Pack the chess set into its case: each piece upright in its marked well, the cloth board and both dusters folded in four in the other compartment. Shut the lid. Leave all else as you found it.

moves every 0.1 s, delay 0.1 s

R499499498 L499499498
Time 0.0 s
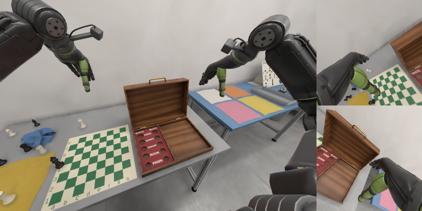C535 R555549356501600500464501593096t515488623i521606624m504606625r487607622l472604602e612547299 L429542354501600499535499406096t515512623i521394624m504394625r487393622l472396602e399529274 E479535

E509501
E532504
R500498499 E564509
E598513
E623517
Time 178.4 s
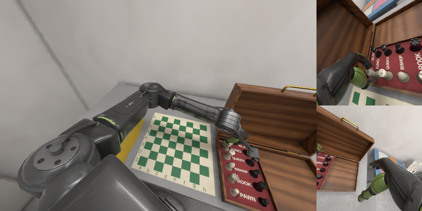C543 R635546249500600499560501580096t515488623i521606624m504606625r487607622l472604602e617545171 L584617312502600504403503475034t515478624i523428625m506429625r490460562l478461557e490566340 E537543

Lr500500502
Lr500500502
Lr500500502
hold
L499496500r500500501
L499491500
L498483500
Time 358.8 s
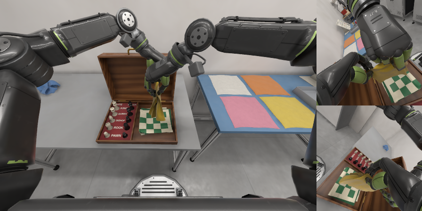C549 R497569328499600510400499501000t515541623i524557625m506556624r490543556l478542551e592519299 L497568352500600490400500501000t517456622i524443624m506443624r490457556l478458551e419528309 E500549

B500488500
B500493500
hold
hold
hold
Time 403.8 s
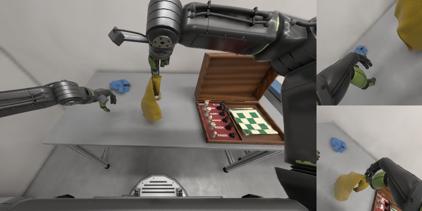C549 R499559345500600508496492600000t515544622i523556625m506555624r490543556l478542551e578521307 L436603343501600506479506402037t515479624i524427625m507427625r490459565l479461559e372539268 E500549

R533501513500507500500e520503494 L497497499
R532501513500507500500e519502493 L496497499
R532501513500507500500e518503493 L496496499
R532501513500507500500e518505493 L496496499
R531502513501507500500e516505494 L496496499
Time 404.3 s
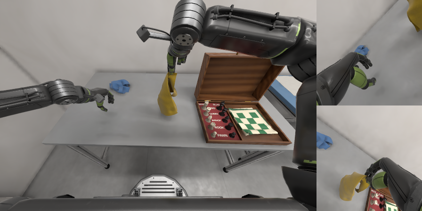C549 R516560353501600507509493599000t515544622i523556625m506555624r490543556l478542551e588523303 L433602343501600506479506402037t515479624i524427625m507427625r490459565l479461559e371539266 E500549

R523506509501506500500 L496497499
R512509505500505500500 L496498499
R502512502500504500500 L495499499e498504496
R496514500500503500500 L494499499e498507496
R492514498500502500500 L495499499
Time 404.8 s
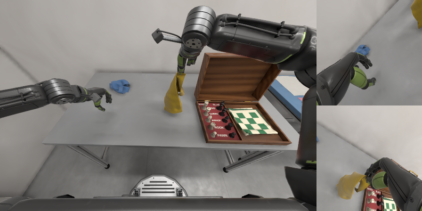C549 R523565357502600508518492598000t515544622i523556625m506555624r490543556l478542551e590526303 L430601343501600506479506402037t515479624i524427625m507427625r490459565l479461559e369541263 E500549

R489512497 L495499498
R486510495 L495498498
R484508494500499500500 L494498498
R483507494500498500500 L494498498
R483507494500498500500 L494499497
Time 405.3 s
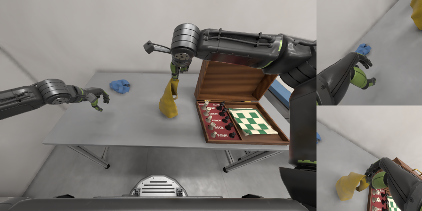C549 R516571355502600507519492598000t515544622i523556625m506555624r490543556l478542551e584528307 L427601343501600506479506402037t515479624i524427625m507427625r490459565l479461559e368543260 E500549

R483507494500498500500 L495499497
R483508494500498500500 L495499497
R483509494500497500500e487501505 L494499498
R483511493501497501500e486502505 L493499498
R483511493501497501500 L493499498
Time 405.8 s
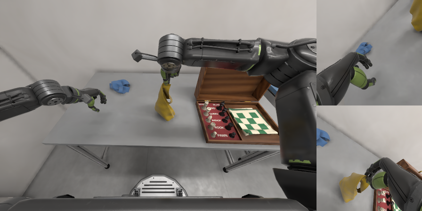C549 R506576353502600507514492599000t515544622i523556625m506555624r490543556l478542551e577529310 L423601342501600506479506402037t515479624i524427625m507427625r490459565l479461559e367544257 E500549

R483512493500497500500 L494498498
R483512493500497500500 L494498498
R483512493500497500500 L493499498
R483512493500497500500 L493499498
R483512493500497500500 L493499498
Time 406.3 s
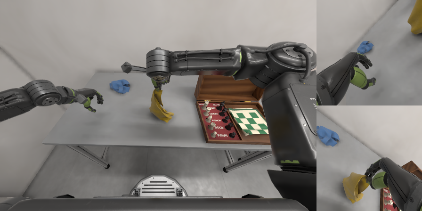C549 R496583349501600508509492599000t515544622i523556625m506555624r490543556l478542551e570533313 L419601341501600506479506402037t515479624i524427625m507427625r490459565l479461559e367546254 E500549

R484512493500497500500 L493498498500498500500
R485513493500497499500 L493498497500497500500
R486514493500496498500e484504503 L492499497500496500500
R486515493501496498500e484502502 L492499498500495500500
R486516493501496498500e484507503 L492498498500495501500
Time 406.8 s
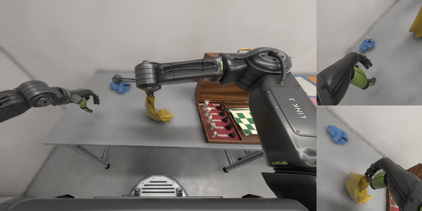C549 R487591346503600508502492600000t515544622i523556625m506555624r490543556l478542551e562535315 L415601340501600506484506402037t515479624i524427625m507427625r490459565l479461559e366547251 E500549

R486516493500496498500e484509503 L492498498500495501500
R487516493500496497500 L491499499500494500500
R486516493500496497500 L491499498500494500500
R486515493500496498500 L491498498500494500500
R487515493500496498500 L492498498500495500500
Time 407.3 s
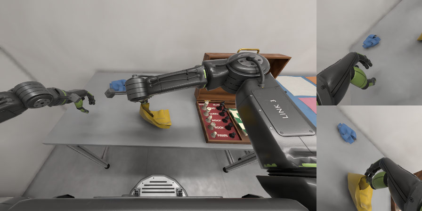C549 R480600343507599508495492600000t515544622i523556625m506555624r490543556l478542551e553540316 L410601340500600506494506400037t515479624i524427625m507427625r490459565l479461559e366548249 E500549

R488515494501496498500 L493499498500496500500
R489515495501497498500 L493499498500496501500
R491515495500498498500e486513500 L493499498500497501500
R492515495500498499500e491521501 L494499498500497500500
R492515496500497499500e493526500 L495499498500497500500e499501496
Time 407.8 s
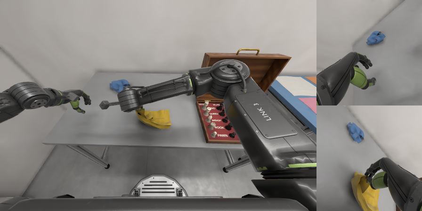C549 R473609340511599509489492599000t515544622i523556625m506555624r490543556l478542551e547547316 L405601339500600506501506400037t515479624i524427625m507427625r490459565l479461559e365548247 E500549

R492514496501497499500e491525499 L495498498500498500500
R492516496500498499500e491528498 L494500497500498500500
R492513496501498499500e492526497 L494497498501497500500
R492516495501497499500e491527496 L495499498500497500500
R492515496500497499500e493523496 L495499498500498500500
